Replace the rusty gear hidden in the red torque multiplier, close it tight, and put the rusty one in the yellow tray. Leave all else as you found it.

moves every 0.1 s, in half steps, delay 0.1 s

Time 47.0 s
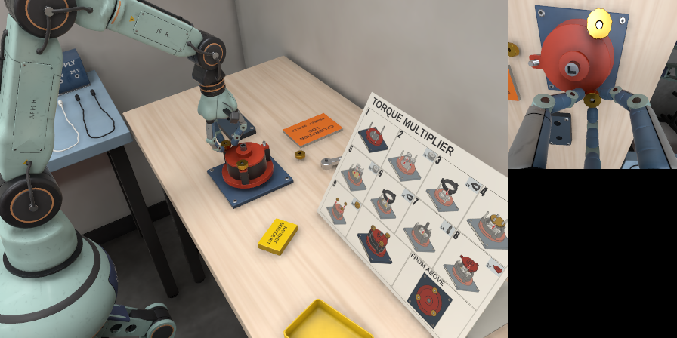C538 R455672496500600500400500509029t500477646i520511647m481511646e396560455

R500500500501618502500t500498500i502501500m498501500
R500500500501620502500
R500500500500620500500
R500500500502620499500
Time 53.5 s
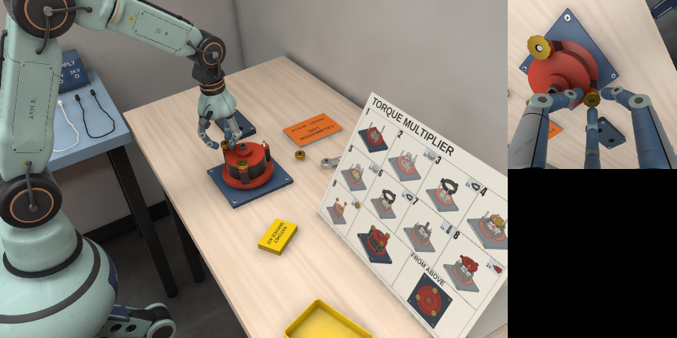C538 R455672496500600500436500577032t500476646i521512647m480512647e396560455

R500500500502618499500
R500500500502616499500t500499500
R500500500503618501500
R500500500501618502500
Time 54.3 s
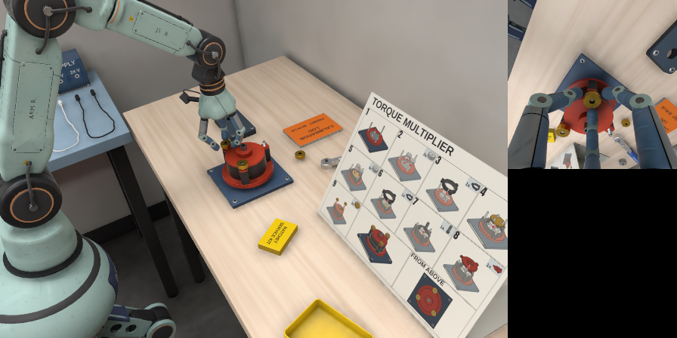C538 R455672496500600500589500546035t500474646i522513647m478513646e396560455

R500500500501620502500
R500500500502620499500
R500500500502620499500
R500500500500616500500
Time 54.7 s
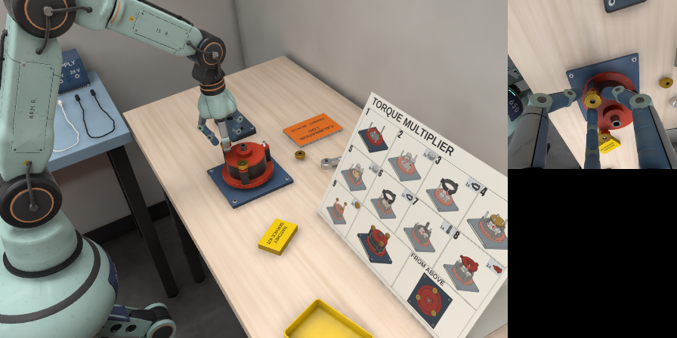C538 R455672496500600500591500459035t500474646i522513647m478513646e396560455

R500500500500618500500
R500500500502618499500
R500500500502618499500
R502502499503618501500
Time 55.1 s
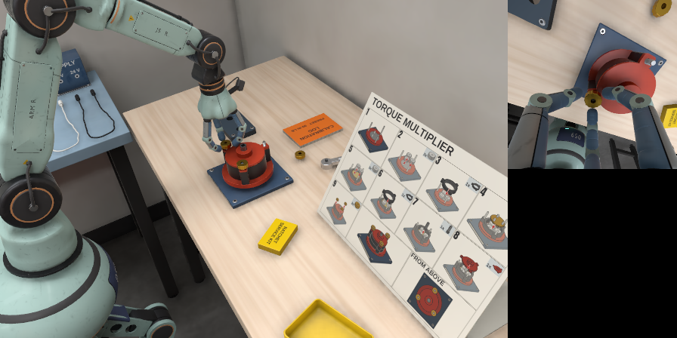C538 R455672496500600500525500403035t500474646i522513647m478513646e396560455

R502504499503620501500
R500502500500612500500t500504500i496497500m504498500
R500500500500568500500
R500500500500524500500t500504500i495497500
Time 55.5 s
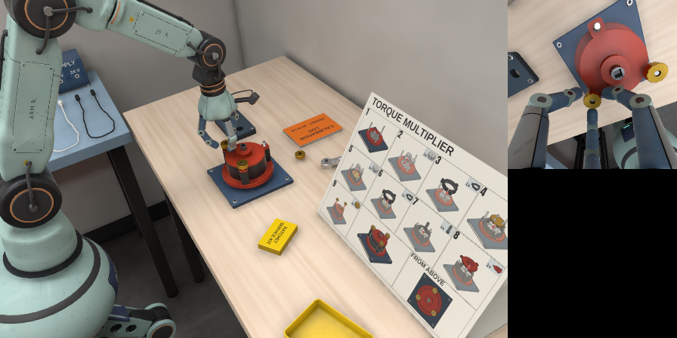C538 R455672496500600500442500419033t500475646i521512647m479512646e396560455

Rt500504500i495497499m504498500
Rt500504500i495497499m504498500
Rt500499500i499499499m500499500
Rt500508496i488493494m510494494
R500502500500490500500t500516491i478487486m521488487
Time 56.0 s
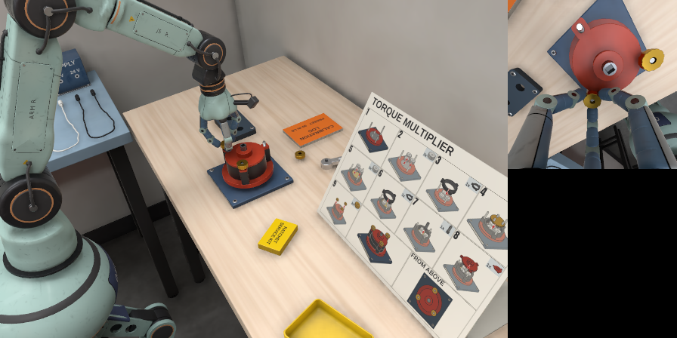C538 R455672496500600500434500425025t500480647i517510647m482510647e396560455

R500500500500450500500t500523488i471484480m527485481
R500500500500406500500t500516492i478488486m520489488
R498498501498384501500t500515493i479487487
R498498501497382499500t500517492i477485485m523488486
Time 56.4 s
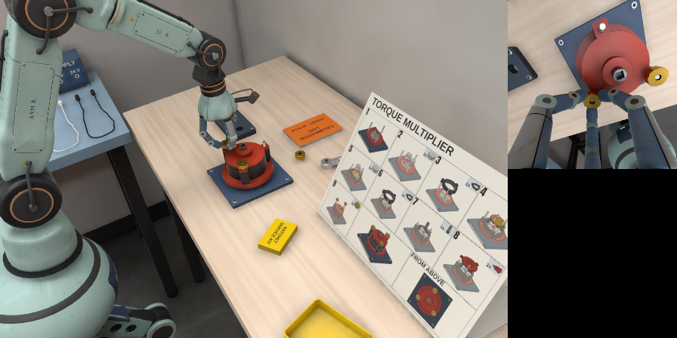C538 R455673496500600500465500406021t500482645i515510646m483509645e396560455

R500500500500380500500t500520490i474484482m526487484
R500498500500382500500t500520489i473483481m527486482
R500498500500384500500
R500498500500382500500
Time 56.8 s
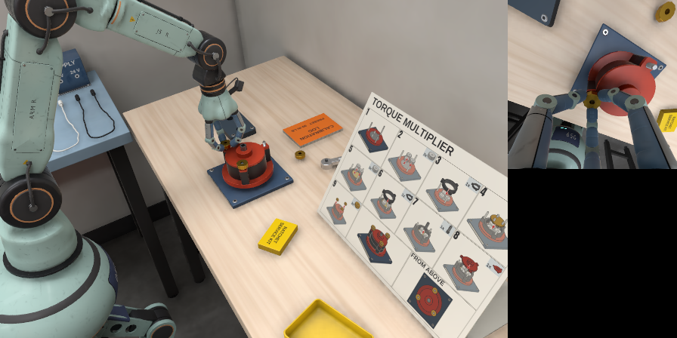C538 R455672496500600500552500414021t500482645i515509646m484509645e396560455

R500498500497380499500
R500498500497380499500
R500498500500384500500
R500498500500382500500
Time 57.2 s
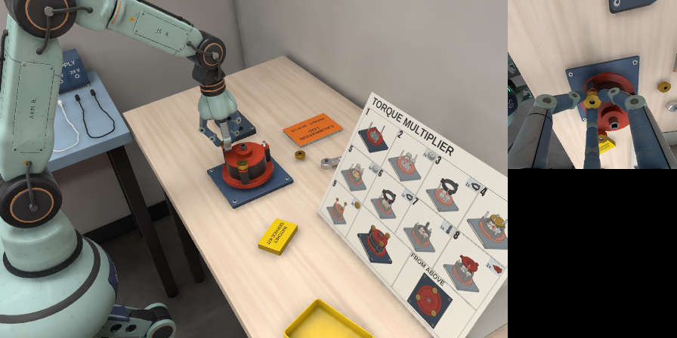C538 R455672496500600500599500487021t500482645i515509646m484509645e396560455

R500498500497380499500
R500500500497380499500
R500500500500380500500
R500498500500380500500
